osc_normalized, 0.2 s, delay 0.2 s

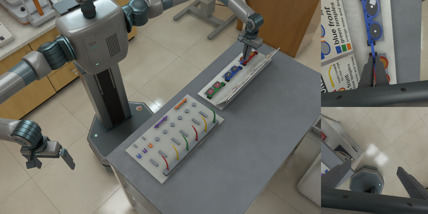R 503 -467 267, 0 0 -100, -64 -77 0, 128. L 444 702 64, 0 -1 -100, -99 -17 0, 6. Base. Camera 1179 -359 1316, -50 30 -81, 59 80 -7

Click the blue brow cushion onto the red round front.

[0.000, 0.000, 0.000, 0.000, 0.000, 0.000, -1.00, -0.007, 0.044, -0.039, 0.000, 0.000, 0.000, 1.00, 0.000, 0.000, 0.000]
